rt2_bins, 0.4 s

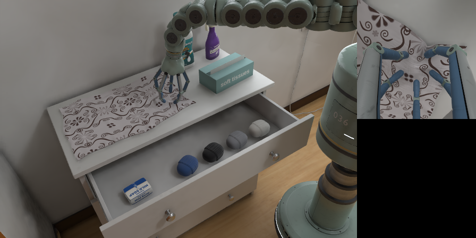R 485 -541 187, 13 -14 -98, 53 84 -5, 60, tips 0 -37 191, 35 -11 192, 21 29 192, -21 29 191, -34 -11 191. Camera 901 375 923, -33 -68 -65, -86 50 -9

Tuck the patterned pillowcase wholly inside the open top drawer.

0 128 128 123 128 128 128 171 128 128 128 128 128 128 128 128 128 128 128 128 128 128 128
